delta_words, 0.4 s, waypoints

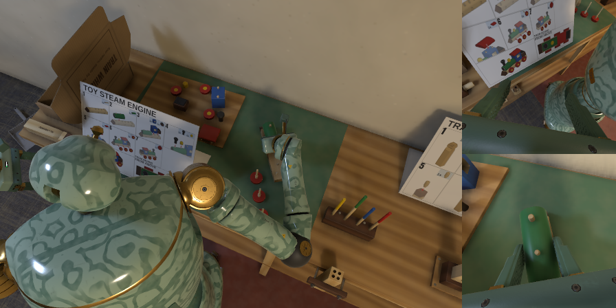R 135 1077 619, -12 77 62, 98 0 19, 43. L -544 913 418, 67 70 24, 34 0 -94, 84. Base. Camera 1131, -1 89 46, 100 1 0

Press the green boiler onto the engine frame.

R down 3 close 10 L right 0 B500500500
